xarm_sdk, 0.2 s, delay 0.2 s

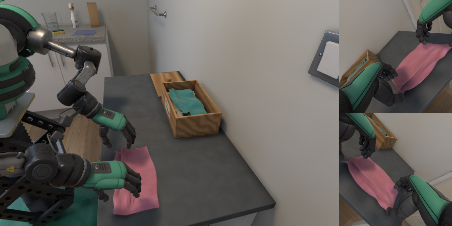R 406 -405 844, 11 0 -99, 97 21 11, 56, tips 15 11 124, 21 82 125, 4 82 125, -12 83 121, -28 85 109. L 412 -225 843, 5 0 -100, -96 26 -5, 49, tips 15 -15 124, 21 -79 125, 4 -79 125, -13 -80 122, -28 -81 109. Base. Camera 452 -742 1312, 21 80 -56, 97 -24 2
right.set_servo_cartesian([405.8, -404.6, 843.8, 173.7, 1.2, 101.8])
right.set_gripper_position(497)
right.move_thumb(15.1, 11.0, 124.1)
right.move_index(20.7, 82.0, 124.9)
right.move_middle(3.8, 82.3, 125.3)
right.move_ring(-12.3, 83.1, 121.4)
right.move_little(-27.7, 84.9, 109.5)
left.set_servo_cartesian([411.7, -225.5, 843.3, -177.0, 0.8, -104.9])
left.set_gripper_position(437)
left.move_thumb(14.7, -14.6, 124.2)
left.move_index(20.9, -78.9, 125.3)
left.move_middle(4.1, -79.0, 125.3)
left.move_ring(-12.5, -79.6, 121.9)
left.move_little(-27.8, -81.5, 109.3)
base.move(0.0, 0.0, 0.0)

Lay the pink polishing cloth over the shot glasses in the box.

right.set_servo_cartesian([402.5, -408.4, 831.7, 173.8, 1.3, 101.8])
right.set_gripper_position(500)
right.move_thumb(15.1, 10.9, 124.0)
right.move_index(20.7, 82.2, 124.9)
right.move_ring(-12.2, 82.5, 121.3)
right.move_little(-27.2, 84.1, 109.5)
left.set_servo_cartesian([408.8, -228.6, 831.4, -177.0, 0.7, -105.0])
left.move_thumb(14.8, -14.6, 124.2)
left.move_index(20.9, -79.0, 125.3)
left.move_middle(4.1, -78.9, 125.3)
left.move_ring(-12.5, -79.8, 121.9)
left.move_little(-27.7, -81.6, 109.3)
base.move(0.1, 0.0, 0.0)
